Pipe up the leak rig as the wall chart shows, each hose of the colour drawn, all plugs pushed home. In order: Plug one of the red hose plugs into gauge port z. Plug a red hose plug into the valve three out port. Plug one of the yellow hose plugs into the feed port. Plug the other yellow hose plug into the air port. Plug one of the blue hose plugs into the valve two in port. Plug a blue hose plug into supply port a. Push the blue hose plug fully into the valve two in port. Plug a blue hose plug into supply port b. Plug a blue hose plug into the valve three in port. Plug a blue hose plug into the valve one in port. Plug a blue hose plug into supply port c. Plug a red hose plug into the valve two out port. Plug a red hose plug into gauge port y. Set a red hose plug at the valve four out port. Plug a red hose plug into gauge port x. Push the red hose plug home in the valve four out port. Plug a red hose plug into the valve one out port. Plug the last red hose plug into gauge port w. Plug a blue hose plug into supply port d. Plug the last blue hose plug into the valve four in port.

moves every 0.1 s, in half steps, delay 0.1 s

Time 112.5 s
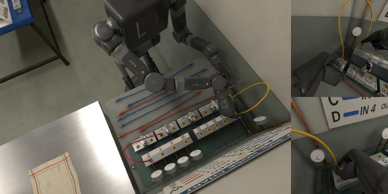C568 R608727310569572490484501401002t517536624i516559625m506546562r490544555l478542551e499691342 L596741357481572433404500528013t516472624i515433625m506456574r490460566l478461560e547741458

hold
R496500502494500501500
R493504502489500502500e501498498
R494506505486500502500
R493504502486500502500e501494498
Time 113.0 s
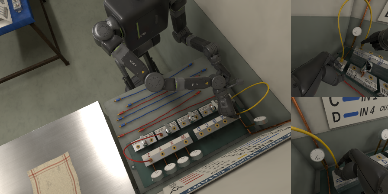C568 R607728310568572486484496401001t517536624i516559625m507545563r490544555l478542551e499691342 L596741357481572433404500528013t516472624i515433625m506456574r490460566l478461560e547741458

R496502502
Rt500517494i503483493
hold
hold
hold
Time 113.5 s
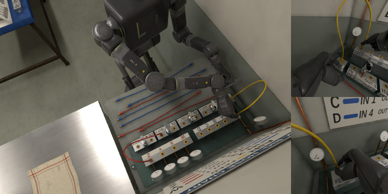C568 R607728310568572483484491402001t515536624i517559625m506545563r490544555l478542551e499690342 L596741357481572433404500528013t516472624i515433625m506456574r490460566l478461560e547741458

hold
hold
hold
hold
R497498500503500500500
R496498499508500499500e499490492
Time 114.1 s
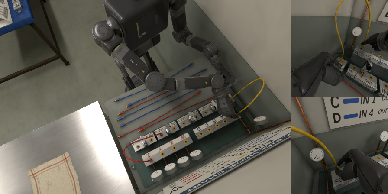C568 R607728310568572483484491402001t515536624i517559625m506545563r490544555l478542551e499690342 L596741357481572433404500528013t516472624i515433625m506456574r490460566l478461560e547741458

R496498499510500497500t504517494
R497496498510500497500e499486492
R498498499511500498500
R497496498511500498500e500486493
R497500500
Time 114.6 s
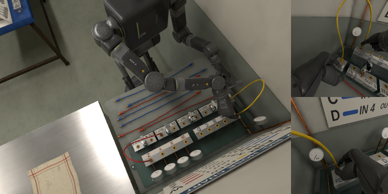C568 R607729310569572489484501401001t516536624i517559625m506545563r490544555l478542551e499688340 L596741356481572433404500528013t516472624i515433625m506456574r490460566l478461560e547741458

R497498500e501488496
R496500502e502492497
R496498499
R496504499
R497506500
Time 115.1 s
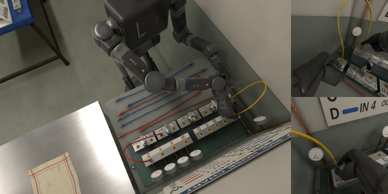C568 R607729310569572491484502401001t516536624i517559625m506545563r490544555l478542551e499686339 L596741357481572433404500528013t516472624i515433625m506456574r490460566l478461560e547741458

R497508500
R497508500
R496510502
R496512502t503521492i502480492
Rt503524490i503477490
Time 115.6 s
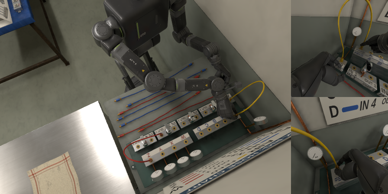C568 R607731310569572490484502401001t516536624i517559625m506545563r490544555l478542551e499687340 L596741357481572433404500528013t516472624i515433625m506456574r490460566l478461560e547741458

Rt503528488i504474488
Rt504531485i506470485
R498504503t504534483i507467482
Rt504535482i506466481
Ri507466481
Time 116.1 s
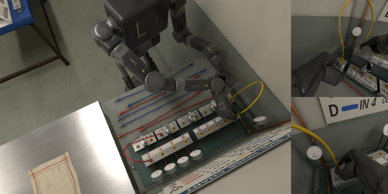C568 R606732310569572490484502401000t516536624i516558625m507545563r490544555l478542551e499687340 L596741357481572433404500528013t516472624i515433625m506456574r490460566l478461560e547741458

hold
hold
R498510503t505536480i508464479
R498518506499500502500t505538479i508463478
R497526508
